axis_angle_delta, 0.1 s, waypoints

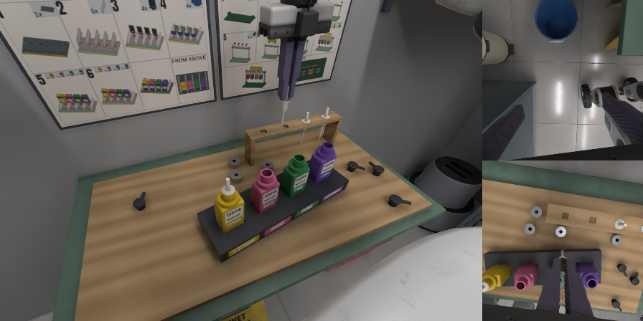R 494 -385 287, 1 -1 -100, -18 -98 1, 7. L 250 360 98, 0 0 -100, 0 -100 0, 128. Base. Head -32 42. Camera 141 -44 507, 63 -40 -67, -53 -85 0

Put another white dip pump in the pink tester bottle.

right position: -5.9 7.3 1.6; rotation: 0.98 0.22 0.01 0.8; gripper: 0.0
left position: 0.0 0.0 -0.1
base: 0.0 0.0 0.0
head: 0.2 -0.2
